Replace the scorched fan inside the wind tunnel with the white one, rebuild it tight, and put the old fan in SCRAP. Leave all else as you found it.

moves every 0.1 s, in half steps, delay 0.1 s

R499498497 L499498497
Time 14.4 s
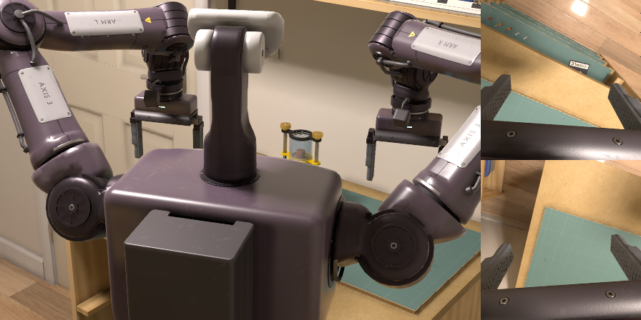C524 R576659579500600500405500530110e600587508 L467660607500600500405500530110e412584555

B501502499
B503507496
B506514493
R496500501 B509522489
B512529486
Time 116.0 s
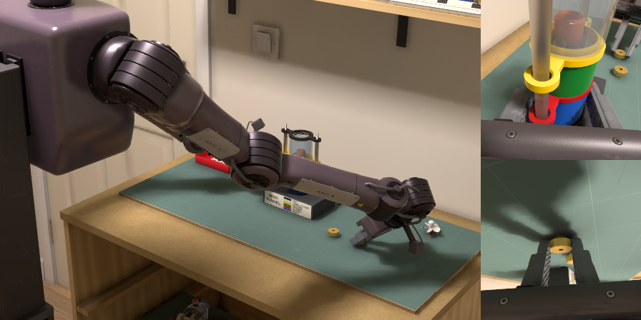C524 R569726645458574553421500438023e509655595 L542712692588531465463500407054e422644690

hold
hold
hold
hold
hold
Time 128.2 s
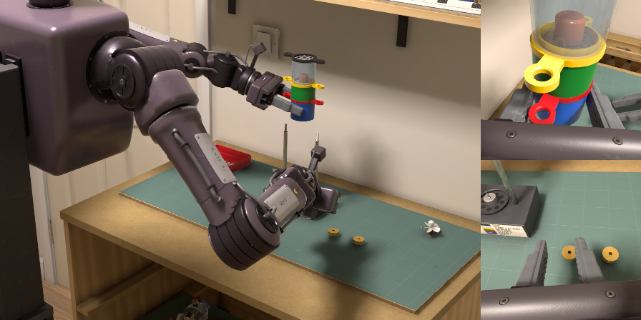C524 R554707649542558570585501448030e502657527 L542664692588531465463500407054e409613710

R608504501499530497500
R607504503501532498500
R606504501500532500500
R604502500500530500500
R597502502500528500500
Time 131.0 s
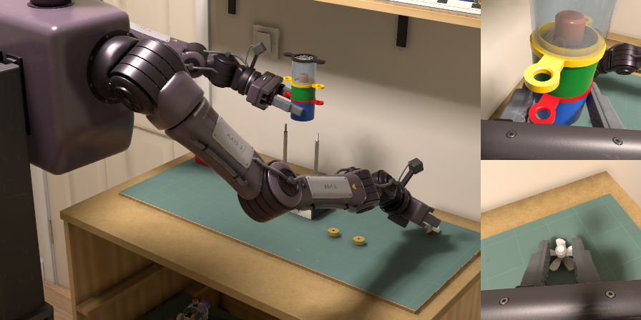C524 R614721656570558543552500414024e514659571 L542665692588531465463500407054e409613710

hold
hold
hold
R498498499498500499500
R497498501498500499476
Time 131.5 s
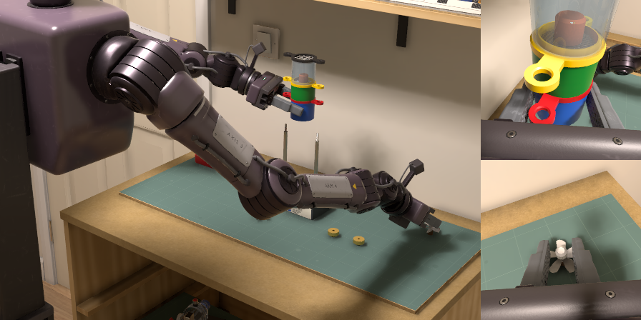C524 R614721656570558542552500414024e514659572 L542664692588531465463500407054e409613710

R496496501
hold
hold
hold
hold
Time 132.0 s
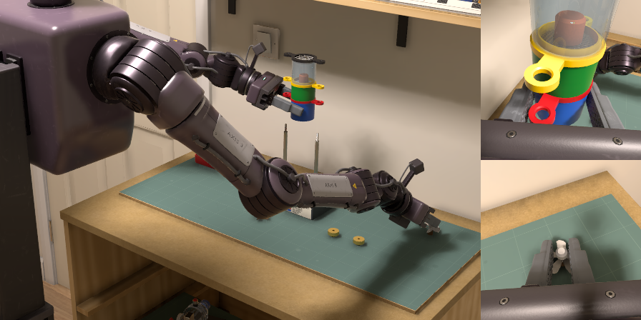C524 R614721656570558542552499414012e514659572 L542665692588531465463500407054e409613710

hold
hold
R496490499
R496480499
R492474497e497504497
R486472497
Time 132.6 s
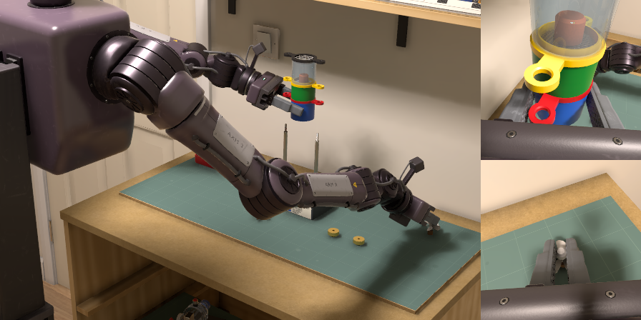C524 R614719656570558542552500414011e514659571 L542665692588531465463500407054e409613710

R471466498
R449458495
R425456497500498500500
R411454501500494500500
R402462508501490498500
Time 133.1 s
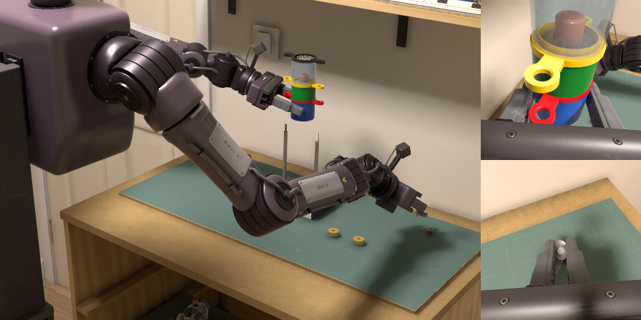C524 R603710656570558542552499415011e511662560 L542665692588531465463500407054e409613710

R396478519500482500500e476512464
R391490526500476500500e476512471
R393492528500474500500e482506473
R393494528500474500500e485504476
R393496528502472501500e486504480
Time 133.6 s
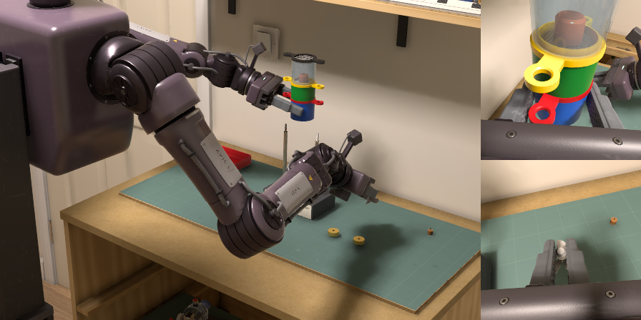C524 R575704660561558554566499425011e505665547 L542665692588531465463500407054e409613710

R393496528502472501500e488502485
R391496526500474500500e489502490
R393496526500474500500e491504495
R395496529500474500500e491506501
R417496543500476500500e496512524
